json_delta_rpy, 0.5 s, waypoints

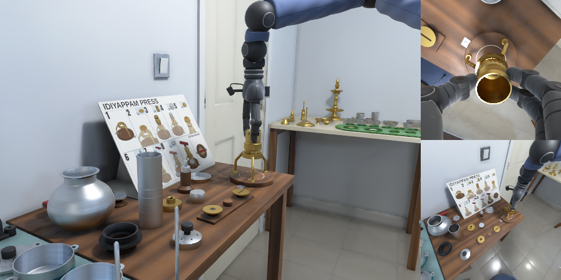R 655 -337 158, -1 -4 -100, 58 -81 3, 39, tips 0 -30 176, 15 31 178, -15 33 178. Base. Camera 183 575 355, 56 -80 -21, -82 -58 1

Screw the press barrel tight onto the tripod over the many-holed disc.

{"arm": {"position": {"x": 3.1, "y": -1.1, "z": -1.5}, "rotation": {"roll": 0.1, "pitch": 0.2, "yaw": -54.2}, "grip": 0.16, "thumb": {"thumb_x": 0.0, "thumb_y": 23.0, "thumb_z": -8.5}, "index": {"index_x": 0.0, "index_y": -20.0, "index_z": -5.9}, "middle": {"middle_x": 0.0, "middle_y": -21.1, "middle_z": -6.1}}, "base": {"forward": -0.1, "left": 0.0, "turn_left": 0.0}}
